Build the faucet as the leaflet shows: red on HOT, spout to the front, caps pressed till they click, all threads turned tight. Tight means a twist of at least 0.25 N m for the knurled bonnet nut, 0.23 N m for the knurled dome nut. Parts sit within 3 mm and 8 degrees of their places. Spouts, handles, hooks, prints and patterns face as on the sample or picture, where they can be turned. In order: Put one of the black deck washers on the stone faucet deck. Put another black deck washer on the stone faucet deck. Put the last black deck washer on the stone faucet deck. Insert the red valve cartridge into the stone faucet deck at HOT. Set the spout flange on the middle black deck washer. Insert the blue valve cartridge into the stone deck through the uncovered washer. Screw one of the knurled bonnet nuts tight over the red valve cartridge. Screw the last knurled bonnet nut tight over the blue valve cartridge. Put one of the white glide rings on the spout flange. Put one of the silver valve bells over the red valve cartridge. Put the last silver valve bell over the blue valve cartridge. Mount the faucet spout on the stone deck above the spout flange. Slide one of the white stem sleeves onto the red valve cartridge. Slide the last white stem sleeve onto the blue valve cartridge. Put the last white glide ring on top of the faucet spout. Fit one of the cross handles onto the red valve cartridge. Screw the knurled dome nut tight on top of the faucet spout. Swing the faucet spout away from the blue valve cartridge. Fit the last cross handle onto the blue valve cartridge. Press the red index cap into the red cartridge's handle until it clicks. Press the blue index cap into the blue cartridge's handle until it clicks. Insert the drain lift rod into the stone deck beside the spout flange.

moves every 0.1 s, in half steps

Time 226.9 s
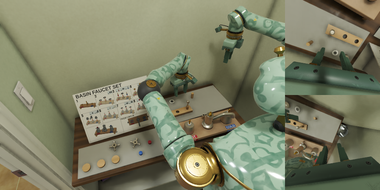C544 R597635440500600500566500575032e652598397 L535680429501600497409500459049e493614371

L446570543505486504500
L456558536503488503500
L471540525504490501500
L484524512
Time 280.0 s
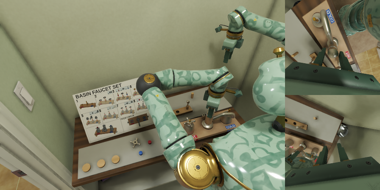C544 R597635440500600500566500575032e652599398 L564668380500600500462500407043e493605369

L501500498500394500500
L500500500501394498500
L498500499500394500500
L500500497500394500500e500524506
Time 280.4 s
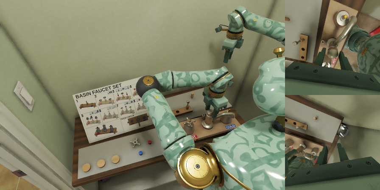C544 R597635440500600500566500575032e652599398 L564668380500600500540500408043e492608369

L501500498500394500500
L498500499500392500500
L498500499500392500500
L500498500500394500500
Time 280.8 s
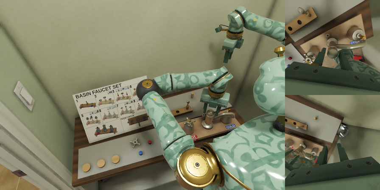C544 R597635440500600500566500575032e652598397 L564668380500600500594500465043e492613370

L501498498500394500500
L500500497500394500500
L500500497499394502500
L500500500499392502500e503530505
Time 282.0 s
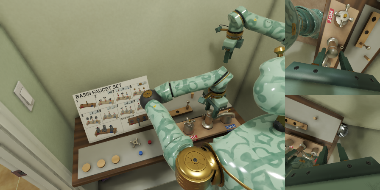C544 R597635440500600500566500575032e652598397 L564668380500600500466500594043e493629373

hold
L500498497500500500476
hold
hold
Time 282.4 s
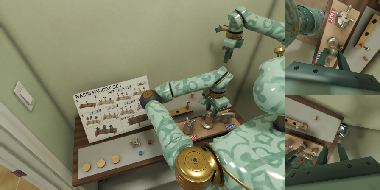C544 R597635440500600500566500575032e652598397 L564668380500600500465500594033e493629373

hold
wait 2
L500500500500546500500
L500500500500590500500e496480499
L500500500500606500500
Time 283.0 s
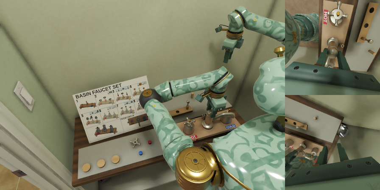C544 R597635440500600500566500575032e652599397 L564668380500600500497500600033e493627372

L500500500500606500500
L500500500500606500500
L500500500500608500500
L500498500500606500500
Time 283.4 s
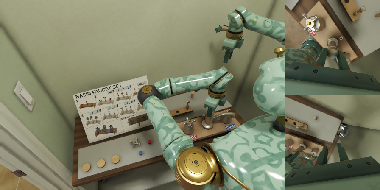C544 R597635440500600500566500575032e652599397 L564668380500600500570500572033e492621372

L500498500500606500500
L500498500500606500500
L502498501500608500500
L502498501500608500500
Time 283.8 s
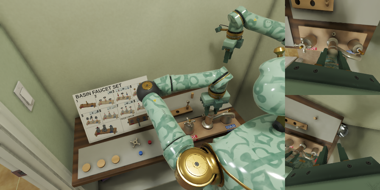C544 R597635440500600500566500575032e652599397 L564668380500600500599500510033e492615371

L502498501500606500500
L502498501501606498500e498486496
L502498501501608498500
L502498501501606498500
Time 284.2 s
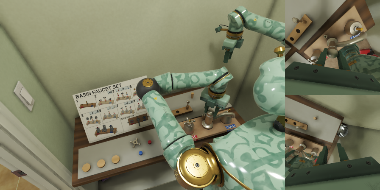C544 R597635440500600500566500575032e652598397 L564668380500600500569500428033e492610370

L502498501501606498500
L502498501501608498500
L502498501501608498500
L503498500501608498500
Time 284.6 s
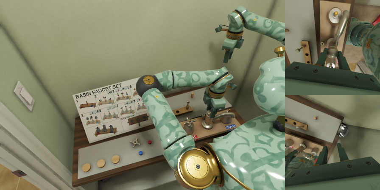C544 R597635440500600500566500575032e652598397 L563668380500600500498500400033e492606369

L503498500500610500500
L500498500500612500500
L502498501501612498500
L502498501501612498500
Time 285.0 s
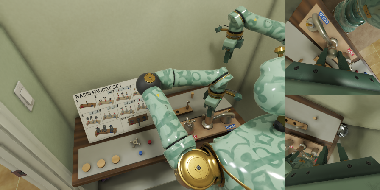C544 R597635440500600500566500575032e652598397 L564668380500600499428500431033e493603368

L502498501503606500500
L502498501503568500500
L502498501501528498500
L502498501500508500500
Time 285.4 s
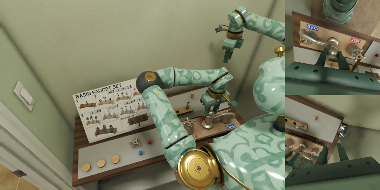C544 R597635440500600500566500575032e652598397 L564668380500600500404500473033e493601367

hold
L503498500500500500511
hold
hold
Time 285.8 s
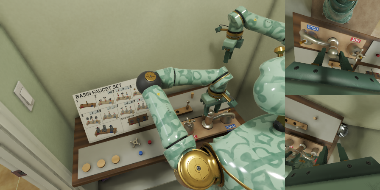C544 R597635440500600500566500575032e652598397 L564668380500600500403500474044e493601368

L498500499
L498500499502494501500
L498500499500456500500
L501500498500416500500
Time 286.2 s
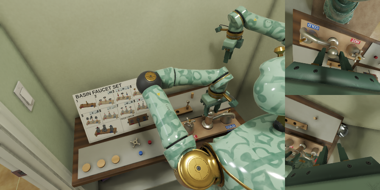C544 R597635440500600500566500575032e652598397 L564668380500600500408500461044e493601368

L501500498500396500500e499516504
L501498498500392500500
L498498499500394500500
L498498499500394500500
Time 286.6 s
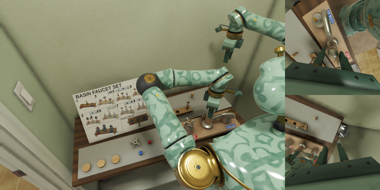C544 R597635440500600500566500575032e652598397 L564668380500600500462500407044e493604369

L500500500500394500500
L500500500500392500500e498524506
L501500498500394500500
L500500497500394500500
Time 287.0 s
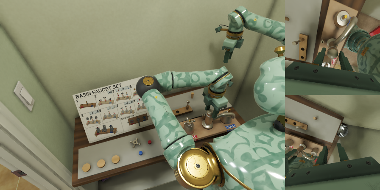C544 R597635440500600500566500575032e652598397 L564668380500600500531500405044e492609370

L500500497502394501500
L498500499502394501500
L501498498500392500500
L501498498500392500500
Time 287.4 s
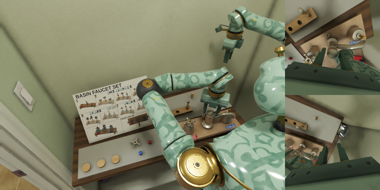C544 R597635440500600500566500575032e652598397 L564668380500600500594500465044e492613370

L501500498500394500500
L498500499500394500500
L498500499500392500500
L498500499500392500500e503532505
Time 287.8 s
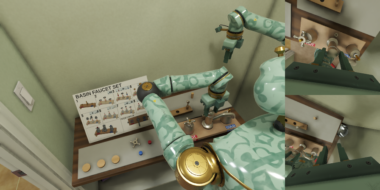C544 R597635440500600500566500575032e652598397 L564668380500600500594500534044e492617371

L501500498500394500500
L501500498500394500500
L501498498500394500500
L500498497499394502500
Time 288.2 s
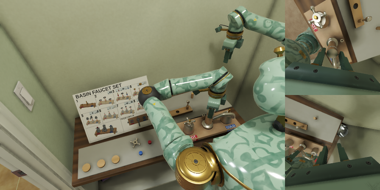C544 R597635440500600500566500575032e652598397 L564668380500600500532500595044e492624372

L500500497499394502500
L500500500500400500500
L500500500500438500500
L500500497500478500500
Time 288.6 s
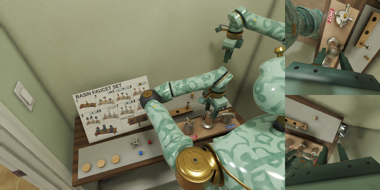C544 R597635440500600500566500575032e652598397 L564668380500600500466500594044e493629373

hold
L500498500500500500476
hold
hold
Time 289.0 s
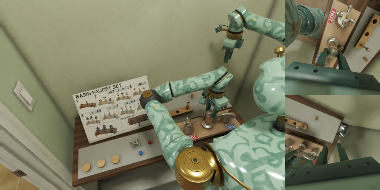C544 R597635440500600500566500575032e652598397 L564668380500600500465500594033e493629373

L500500500
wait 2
L500500500500546500500
L500500500500590500500
L498500499501608498500
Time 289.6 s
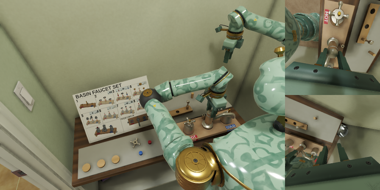C544 R598635440500600500566500575032e652598397 L564668380500600499494501600033e493626372

L497500500501614498500
L497500500500614500500
L500500500502614501500e500474497
L500498500500614500500
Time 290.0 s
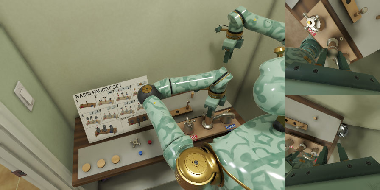C544 R597635440500600500566500575032e652598397 L564668380500600500567500574033e492620372

L500498500500614500500
L500498500500614500500
L501498498500612500500
L501498498500612500500
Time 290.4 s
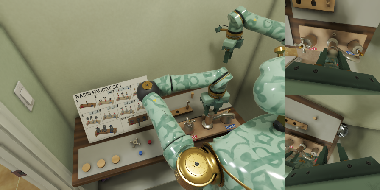C544 R597635440500600500566500575032e652598397 L564668380500600500600500503033e492615371

L501498496500614500500
L501498498500612500500
L501498498500612500500
L501498498500612500500
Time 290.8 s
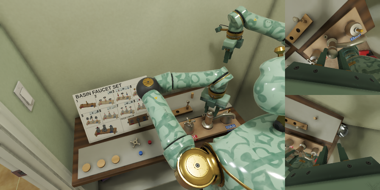C544 R597635440500600500566500575032e652598397 L564668380500600500572500430033e492609370

L498498499500614500500
L498500499500614500500
L500500500501612498500e498488496
L500500500500612500500
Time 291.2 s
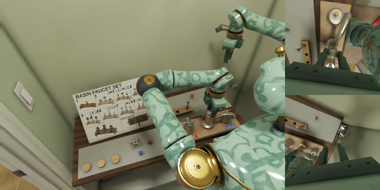C544 R598635440500600500566500575032e652598397 L564668380500600500510500400034e493606369

L497500500500614500500
L499500502500612500500
L499498502500612500500
L502498501502612501500
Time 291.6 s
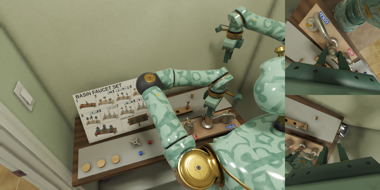C544 R597635440500600500566500575032e652598397 L564668380500600500435500424033e493602368

L503498500501604498500
L503498500500568500500
L502498501500528500500
hold
